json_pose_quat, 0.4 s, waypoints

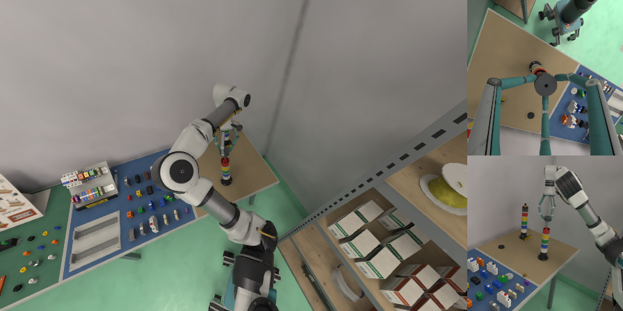R 312 -544 321, -2 20 -98, 78 62 11, 44, tips 0 -27 199, 25 15 199, -25 15 199. Base. Head -74 53. Camera 130 -79 947, 17 -58 -80, -96 -28 0
{"arm": {"position": [0.312, -0.544, 0.321], "rotation": [0.053, -0.427, -0.898, -0.088], "gripper": 0.044, "thumb": [0.000, -0.027, 0.199], "index": [0.025, 0.015, 0.199], "middle": [-0.025, 0.015, 0.199]}, "base": [0.000, 0.000, 0.000], "head": [-1.288, 0.923]}

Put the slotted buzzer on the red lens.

{"arm": {"position": [0.312, -0.544, 0.273], "gripper": 0.030, "thumb": [0.000, -0.018, 0.196], "index": [0.010, 0.008, 0.195], "middle": [-0.010, 0.008, 0.195]}}
